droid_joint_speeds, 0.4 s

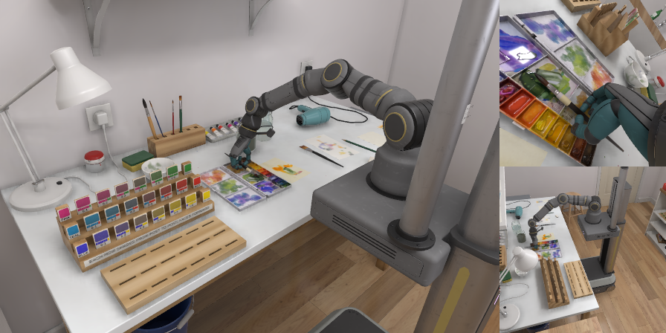R joints 18 77 37 58 -13 51 -84, 576 70 6, -2 -20 -98, 9 97 -20, 1, tips 15 28 90, 16 47 91, 5 36 62. Torso joints 564. Base. Camera -274 776 634, 66 -57 -49, -65 -76 2

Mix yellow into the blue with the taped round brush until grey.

[0.03, -0.17, 0.02, 0.11, 0.02, 0.06, 0.06, 1.00, 0.001, 0.009, -0.003, 0.001, -0.007, -0.002, 0.000, 0.000, -0.007, 0.000, 0.000, 0.000, 0.000]
